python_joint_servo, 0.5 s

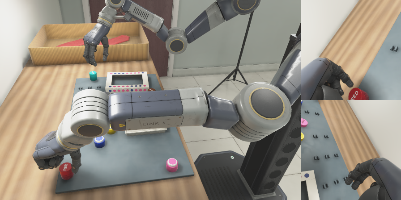R joints 16 56 -10 64 35 -91 -39, 642 -217 111, 0 0 -100, 77 64 0, 40, tips 15 19 124, 24 74 125, 6 74 125, -9 40 66, -21 39 59. L joints 25 75 -65 31 80 -57 -33, 725 246 49, 0 0 -100, -86 50 0, 24, tips 15 -20 124, 15 -74 125, 6 -44 74, -10 -40 66, -22 -39 60. Torso joints 520. Base. Camera 591 648 513, -15 -80 -57, -99 17 3
right.servo_j([0.281, 0.979, -0.171, 1.109, 0.613, -1.586, -0.680])
right.gripper.move(0.040)
right.move_thumb(0.015, 0.019, 0.124)
right.move_index(0.024, 0.074, 0.125)
right.move_middle(0.006, 0.074, 0.125)
right.move_ring(-0.009, 0.040, 0.066)
right.move_little(-0.021, 0.039, 0.059)
left.servo_j([0.440, 1.305, -1.137, 0.546, 1.402, -0.993, -0.578])
left.gripper.move(0.024)
left.move_thumb(0.015, -0.020, 0.124)
left.move_index(0.015, -0.074, 0.125)
left.move_middle(0.006, -0.044, 0.074)
left.move_ring(-0.010, -0.040, 0.066)
left.move_little(-0.022, -0.039, 0.060)
torso.move(0.520)
base.move(0.000, 0.000, 0.000)

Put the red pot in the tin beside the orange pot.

right.move_ring(-0.010, 0.041, 0.066)
left.servo_j([0.435, 1.297, -1.135, 0.538, 1.400, -0.984, -0.586])
left.gripper.move(0.013)
left.move_thumb(0.015, -0.028, 0.123)
left.move_index(0.015, -0.064, 0.125)
left.move_little(-0.021, -0.039, 0.060)
